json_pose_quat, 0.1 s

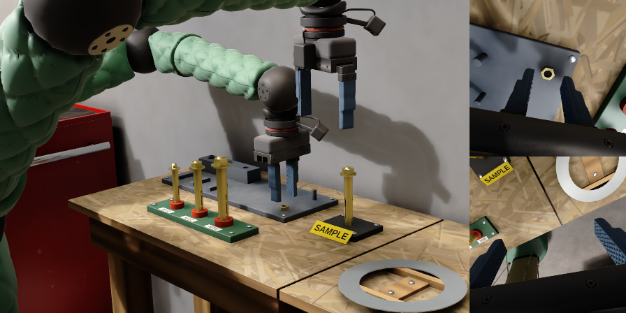R 620 -418 250, 0 0 -100, 0 -100 0, 110. L 694 -144 35, 0 0 -100, -96 -28 0, 34. Camera -20 -1440 506, 41 87 -26, 90 -44 -5
{"right": {"position": [0.620, -0.418, 0.250], "rotation": [0.001, -1.000, 0.000, 0.001], "gripper": 0.110}, "left": {"position": [0.694, -0.144, 0.035], "rotation": [0.002, -0.799, 0.602, 0.000], "gripper": 0.034}}

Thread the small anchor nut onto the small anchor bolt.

{"left": {"position": [0.693, -0.144, 0.029], "rotation": [0.002, -0.796, 0.605, 0.000]}}
